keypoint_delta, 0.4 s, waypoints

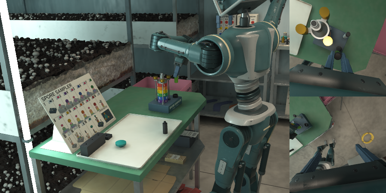R 454 338 2136, 0 100 0, 72 0 70, 110. L 152 596 2024, -29 95 10, 32 0 95, 21. Base. Camera 1653, -2 34 94, 100 6 0

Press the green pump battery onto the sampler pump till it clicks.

R500500500 L516565513490499478506499516 B500500500
